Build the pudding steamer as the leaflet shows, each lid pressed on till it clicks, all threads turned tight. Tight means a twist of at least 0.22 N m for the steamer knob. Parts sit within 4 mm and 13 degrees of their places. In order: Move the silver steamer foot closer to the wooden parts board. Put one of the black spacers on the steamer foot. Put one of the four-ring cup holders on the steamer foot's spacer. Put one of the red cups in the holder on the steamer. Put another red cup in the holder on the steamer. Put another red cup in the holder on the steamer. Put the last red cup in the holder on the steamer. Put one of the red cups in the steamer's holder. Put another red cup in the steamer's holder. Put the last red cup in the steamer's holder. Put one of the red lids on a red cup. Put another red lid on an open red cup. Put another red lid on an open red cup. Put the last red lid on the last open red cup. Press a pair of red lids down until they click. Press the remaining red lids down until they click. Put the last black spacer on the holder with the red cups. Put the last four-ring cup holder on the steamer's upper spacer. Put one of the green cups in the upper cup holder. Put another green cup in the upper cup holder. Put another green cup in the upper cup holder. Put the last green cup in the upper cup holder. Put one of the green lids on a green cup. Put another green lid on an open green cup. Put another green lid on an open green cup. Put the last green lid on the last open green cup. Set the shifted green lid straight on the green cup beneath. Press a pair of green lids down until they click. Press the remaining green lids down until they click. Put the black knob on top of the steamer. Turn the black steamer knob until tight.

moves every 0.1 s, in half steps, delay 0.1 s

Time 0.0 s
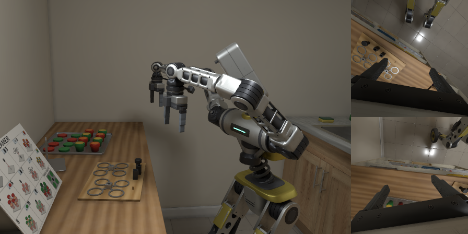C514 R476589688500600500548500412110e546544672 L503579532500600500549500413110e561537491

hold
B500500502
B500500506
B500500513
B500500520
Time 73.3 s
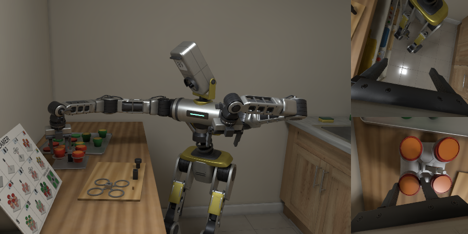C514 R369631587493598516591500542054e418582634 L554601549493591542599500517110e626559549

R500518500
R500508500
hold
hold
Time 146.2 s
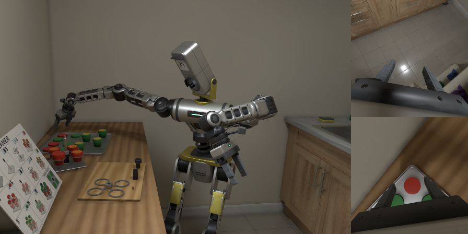C514 R328634700457586525552501586074e423573687 L561607482549581468445500417072e592557542

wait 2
R500500500
R503508500
R506524500
R506536500501500499500
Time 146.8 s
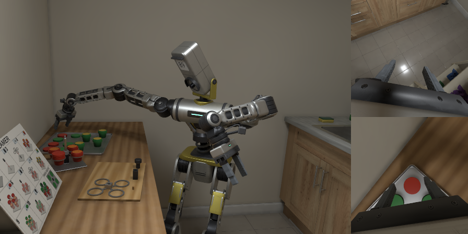C514 R329635700457586526552500586074e423573687 L561607482549581468445500417072e592557542

R503546500
R500546500
R500540500
R500526500
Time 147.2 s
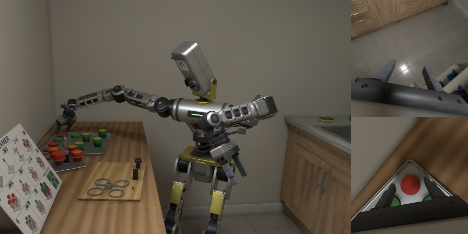C514 R329644700457587526552500586074e422576686 L561607482549581468445500417072e592557542

R500512500
hold
hold
R500500500500500500481
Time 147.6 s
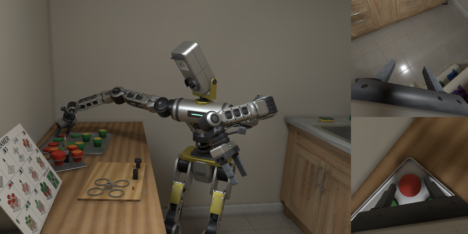C514 R329647700457587526552500586074e422577686 L561607482549581468445500417072e592557542

hold
hold
hold
R503488494500498500500
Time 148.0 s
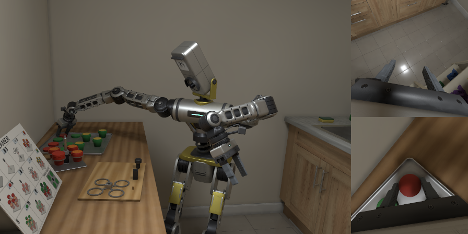C514 R329647700457587526552500586057e422577686 L561607482549581468445500417072e592557542

R509468484500494500500
R523456461500486500500
R542462429500474500500
R557470405500464500500
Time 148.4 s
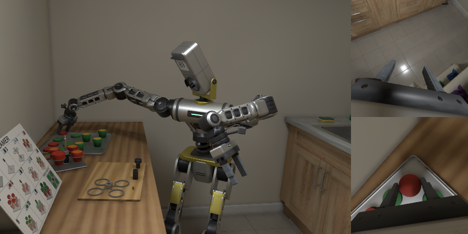C514 R333641694455587523545500589057e424571688 L561607482549581468445500417072e592557542

R563472395499460499500e539442529
R566472392499458499500
R566472389499458499500
R566472389499458499500
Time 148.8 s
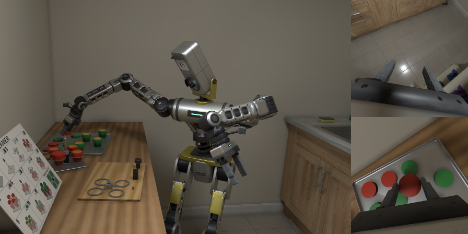C514 R346634671451586509517500599057e432558694 L561607482549581468445500416072e592557542

R566472389499458499500
R566472389500458500500
R567472390500458500500
R569474389499458499500
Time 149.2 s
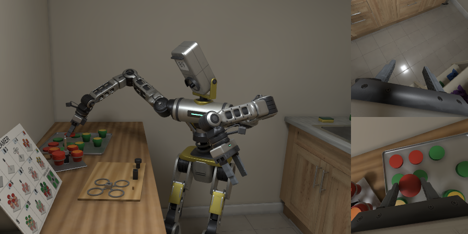C514 R362627645450586492483499599057e437551695 L561607482549581468445500417072e592557542

R567472390499458499500e496506499
R567472390499460499500
R565472393499460499500
R557488411499466499500
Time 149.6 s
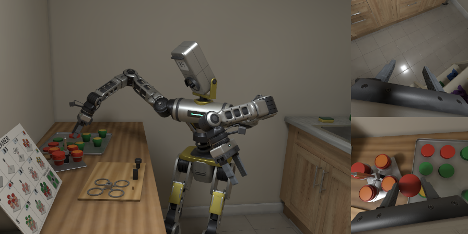C514 R374622625454586479458500591057e436552695 L561607482549581468445500417072e592557542

R536514444500478500500
R518528473500490500500
R507522490499496499500
R501510499
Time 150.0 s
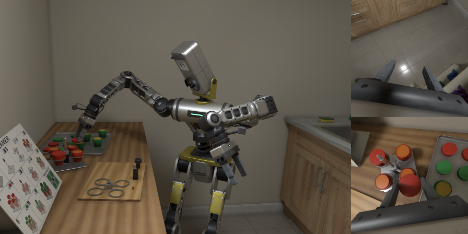C514 R381624614458587473445500584057e433555692 L560607482549581468445500417072e592557542

R499504501
hold
hold
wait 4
R484506485
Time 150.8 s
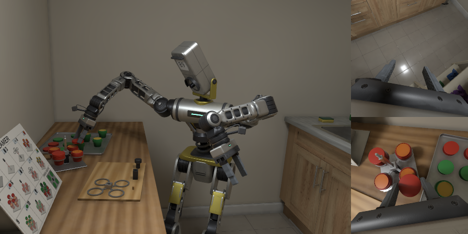C514 R381625614458587472445501584057e432555692 L561607482549581468445500417072e592557542

R469512474
R471518475
R481514485
R493510493
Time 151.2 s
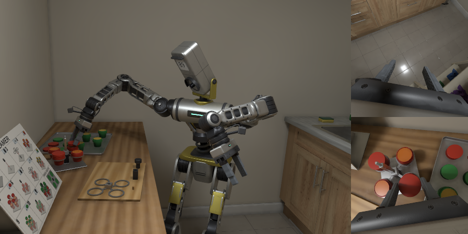C514 R377627610459587472445501584057e428559688 L560607482549581468445500417072e592557542

R498508496
R500506500
hold
hold
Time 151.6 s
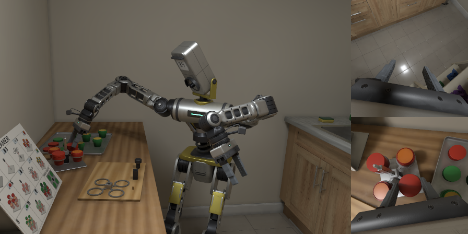C514 R376629609458587472445501584057e427561687 L561607482549581468445500417072e592557542

hold
R500500500500500500517
hold
hold
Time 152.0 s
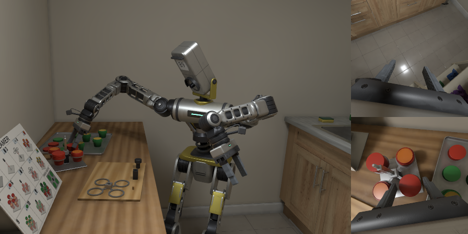C514 R376629609458587472445501584074e427561688 L561607482549581468445500417072e592557542

hold
R496488504
R488468513501502499500
R467458535503508497500
R440466564503514494500
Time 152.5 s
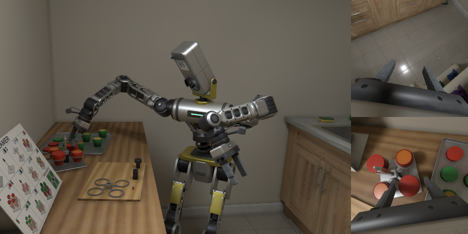C514 R375626610458587473446500584074e428560688 L561607482549581468445500417072e592557542

R421474587503518491500
R414476595504518490500
R414476595505518491500
R414478595505520491500
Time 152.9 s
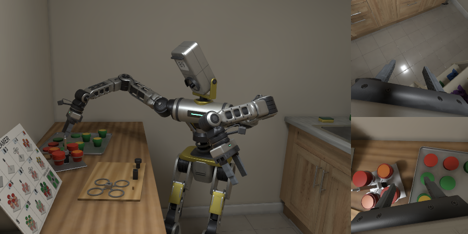C514 R357619629461590481457501590074e429560690 L561607482549581468445500417072e592557542

R414484595504520493500
R411492595504520493500
R423524584504518493500
R440566567504514493500
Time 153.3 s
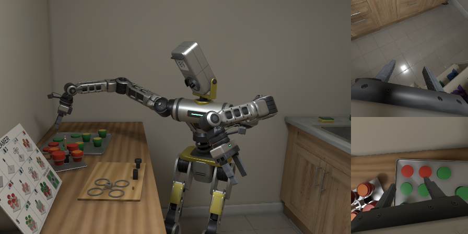C514 R341616647464593487469501595074e425565687 L561607482549581468445500417072e592557542

R462586544503508497500
R481578520503504500500
R493550504
R499524501501502501500
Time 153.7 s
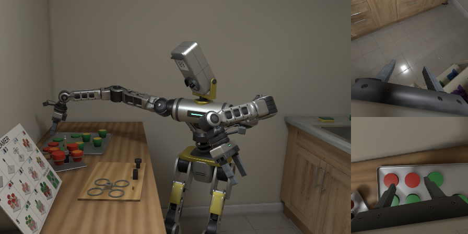C514 R332632657467594491476500597074e420576681 L560607482549581468445500417072e592557542

R500508500
hold
hold
hold
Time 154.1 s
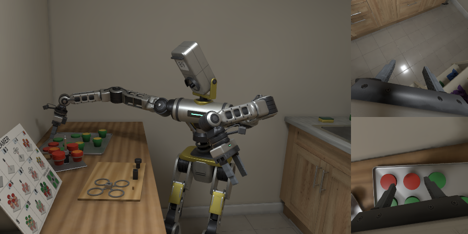C514 R332634657467594492476500597074e420576681 L561607482549581468445500417072e592557542

R499516504
R496532507
R497544506
R499548501
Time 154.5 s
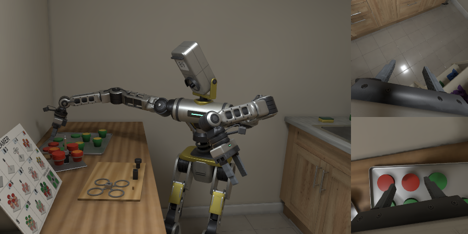C514 R332639658467594492476500597074e420577681 L561607482549581468445500417072e592557542

R500544500
R500536500
R501518501
R501506501
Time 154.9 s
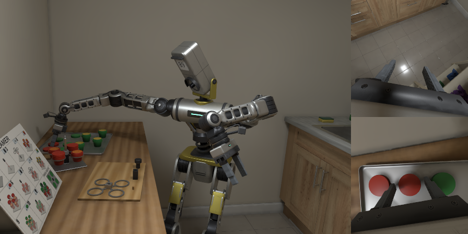C514 R332647658467594492476500597074e419581680 L560607482549581468445500417072e592557542

R500500500
hold
R500500500500500500481
hold
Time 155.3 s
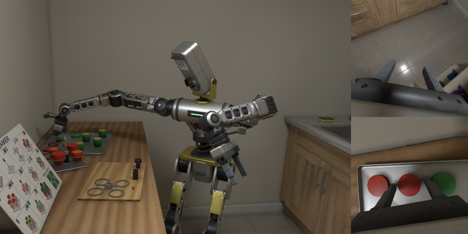C514 R332647658467594492476500597072e419581680 L561607482549581468445500417072e592557542

hold
hold
R500496497500498500500
R502476489500490500500
R512454473500478500500
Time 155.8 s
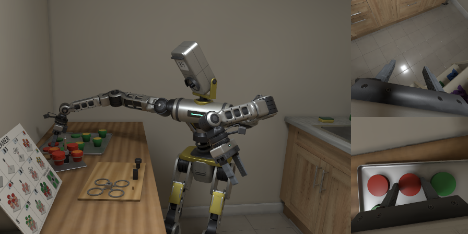C514 R332647658467594492476500597057e419581680 L561607482549581468445500417072e592557542

R528446438500448500500
R542450402500416500500
R550454382500400500500
R553456382499400499500
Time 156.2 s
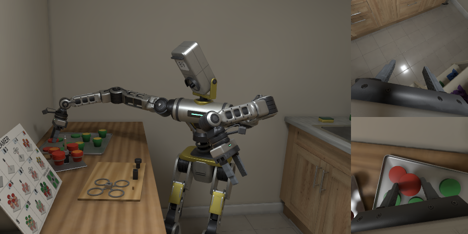C514 R337637646472594481443500582057e420577681 L561607482549581468445500417072e592557542

R548458397499408499500
R543464411499418499500
R540468417500424500500
R543466414500424500500
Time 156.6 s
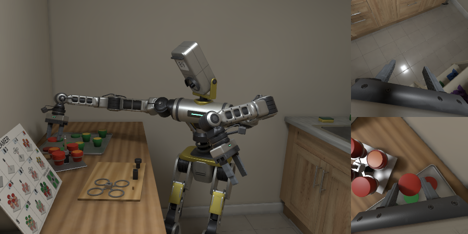C514 R348627621493594466402500521057e415592668 L560607482549581468445500417072e592557542

R543466417500424500500
R535484434500440500500
R521512457500460500500
R509522481500480500500
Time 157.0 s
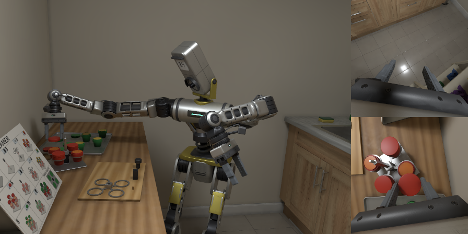C514 R356622607508594467403500477057e414592653 L561607482549581468445500417072e592557542

R503516494
hold
R499502501
hold
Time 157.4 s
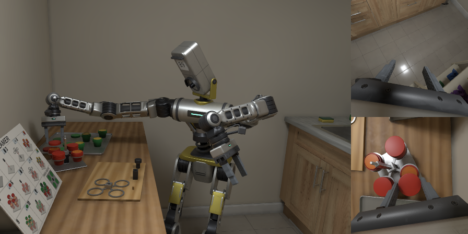C514 R357625604511594468405500468057e414593651 L561607482549581468445500417072e592557542

hold
hold
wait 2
R505504480
R510510463
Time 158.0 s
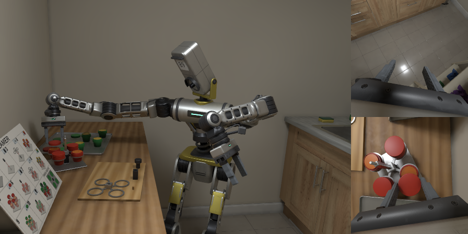C514 R357626604511594468405500469057e414593651 L561607482549581468445500417072e592557542

R510514463
R506516479
R503514491
R500510497
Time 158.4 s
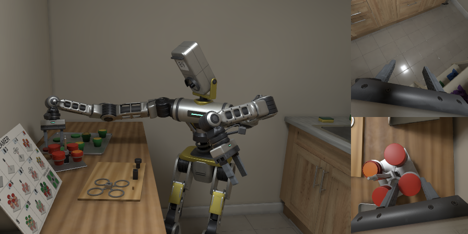C514 R359629598511594468405500468057e414595648 L561607482549581468445500417072e592557542

hold
hold
hold
R500500500500500500517
hold
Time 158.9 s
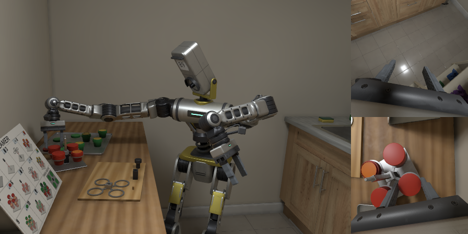C514 R358629598511594468405500468057e415595648 L561607482549581468445500417072e592557542

hold
hold
R497490503500504500500
R493472510500512500500
R478466532500534500500
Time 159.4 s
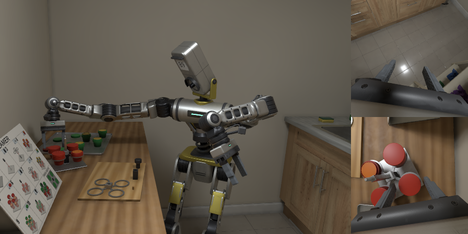C514 R358629598511594468405500469074e414595648 L561607482549581468445500417072e592557542

R459480561500564500500
R446494584500584500500
R442498591500592500500
R440498590500592500500
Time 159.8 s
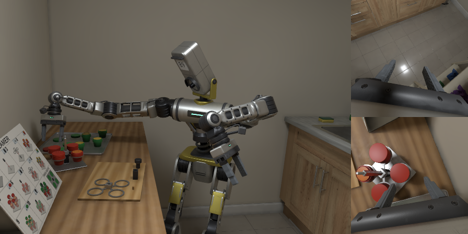C514 R351624609497594466400500510074e414594659 L560607482549581468445500417072e592557542

R442498591500592500500
R443508589500590500500
R449526584500584500500
R462542563501562501500
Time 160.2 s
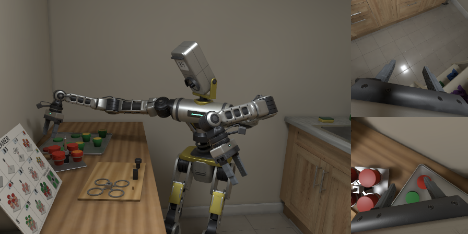C514 R339625628476594475428500570074e416590671 L561607482549581468445500417072e592557542

R481548535501532501500
R495538511500510500500
R499520501500502500500
R499506499
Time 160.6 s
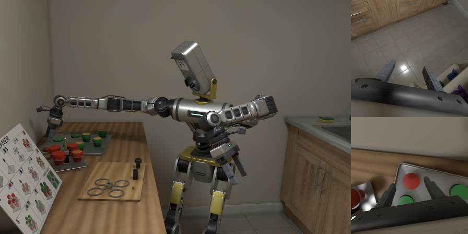C514 R334634637470594483452500588074e417589674 L561607482549581468445500417072e592557542

hold
hold
hold
R499516501500500500492
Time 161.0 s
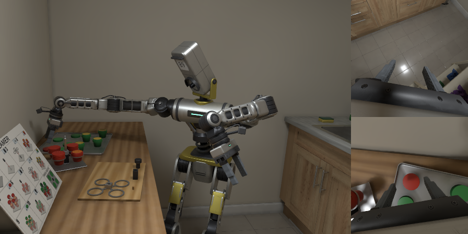C514 R334634637470594483452500588074e417589674 L561607482549581468445500417072e592557542

R499532501
R499546501
R499548501
R500544500
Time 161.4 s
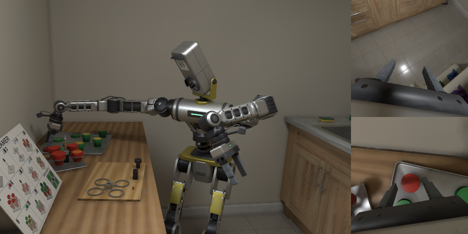C514 R333641637470594483452500588066e417590674 L561607482549581468445500417072e592557542

R501534499
R500520500
hold
hold
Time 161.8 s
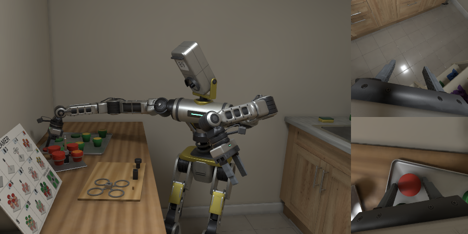C514 R333647637470594483452500588066e417592673 L561607482549581468445500417072e592557542

R500500500501500499489
hold
R500500500500500500500
hold
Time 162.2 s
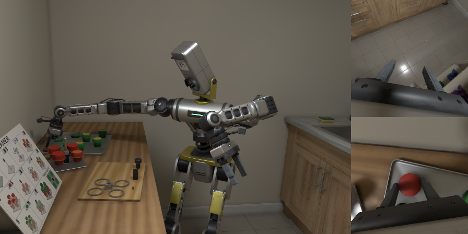C514 R333648637470594484452500588057e417593673 L561607482549581468445500417072e592557542

R500496500
R501472499
R503442497
R512410490
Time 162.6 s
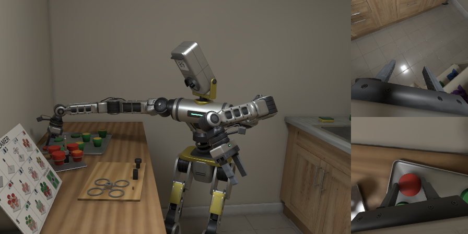C514 R333644637470594484452500588057e417592673 L560607482549581468445500417072e592557542

R526394481
R546392469500498500500
R564404456
R580426444500496500500
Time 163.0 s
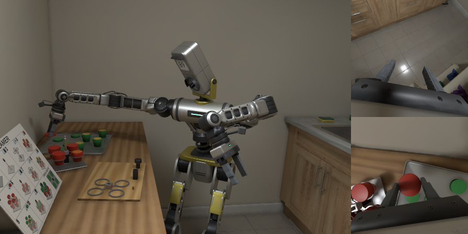C514 R340622632470594484451500587057e418584677 L561607482549581468445500417072e592557542

R593444436
R600458432500496497500
R603464429500496497500
R604468427500494497500e493516487
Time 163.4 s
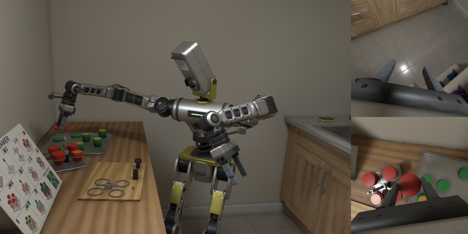C514 R360610619470594483449499586057e421575683 L561607482549581468445500416072e592557542

R604470427e481560465
R598472430499496499500e470602430
R591474435499496499500e475600413
R583502441e487546444
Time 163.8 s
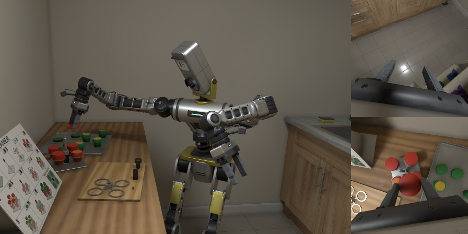C514 R381603604471594482447500585057e417585676 L561607482549581468445500417072e592557542

R572542450e497512480
R546574469501498499500e503494517
R518590487e508480538
R503582497
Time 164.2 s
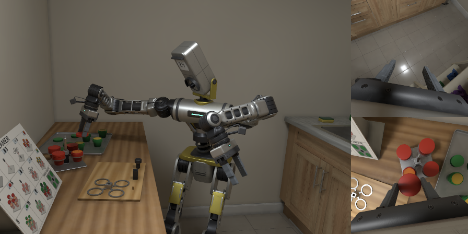C514 R393613595471594482445499584057e416591670 L561607482549581468445500417072e592557542

R500566500
R500542500
R500520500
R500506500
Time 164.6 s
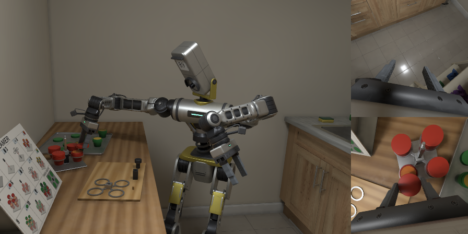C514 R393625595472594482445500584057e417586676 L561607482549581468445500417072e592557542

hold
R500502500
hold
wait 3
R481504488
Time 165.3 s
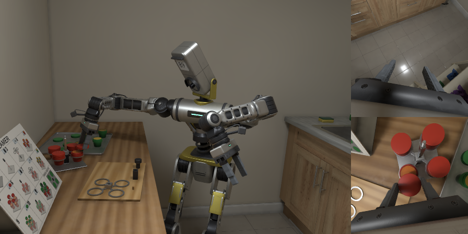C514 R394626595472594482445500584057e417586676 L561607482549581468445500417072e592558542

R465510478
R470516480
R481514488
R494510495
